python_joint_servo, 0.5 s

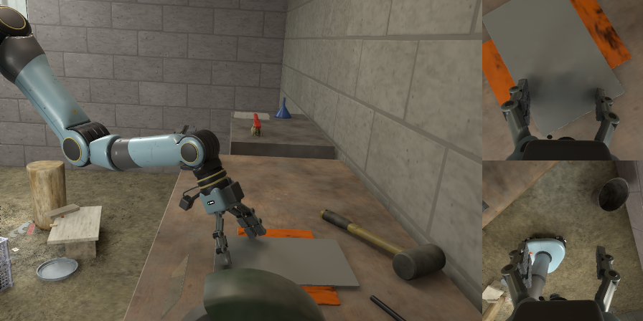R joints 29 0 86 0 -115 0, 513 -241 1, -2 0 -100, 0 -100 0, 104. L joints 41 5 64 2 -74 -4, 695 293 18, 49 4 -87, -1 -100 -5, 104. Torso joints 482. Camera 1018 -345 433, -45 84 -30, 87 49 5
right.servo_j([0.514, 0.000, 1.499, -0.001, -2.007, -0.001])
right.gripper.move(0.104)
left.servo_j([0.714, 0.083, 1.117, 0.043, -1.293, -0.062])
left.gripper.move(0.104)
torso.move(0.482)

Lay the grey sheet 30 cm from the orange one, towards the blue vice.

right.servo_j([0.515, 0.000, 1.498, -0.001, -2.006, -0.001])
left.servo_j([0.664, 0.076, 1.168, 0.025, -1.274, -0.057])
